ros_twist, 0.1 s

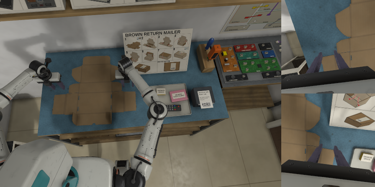R 596 -206 56, -1 0 -100, 2 -100 0, 50. L 589 242 55, -1 0 -100, 1 -100 0, 51. Base. Camera 122 -264 1141, 35 -2 -94, -3 -100 1

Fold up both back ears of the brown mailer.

right_twist: {linear: {x: 0.016, y: 0.005, z: -0.097}, angular: {x: 0.00, y: 0.00, z: 0.00}}
right_gripper: {position: 0.050}
left_twist: {linear: {x: 0.018, y: -0.007, z: -0.096}, angular: {x: 0.00, y: 0.00, z: 0.00}}
left_gripper: {position: 0.051}
cmd_vel: {linear: {x: 0.000, y: 0.000}, angular: {z: 0.00}}
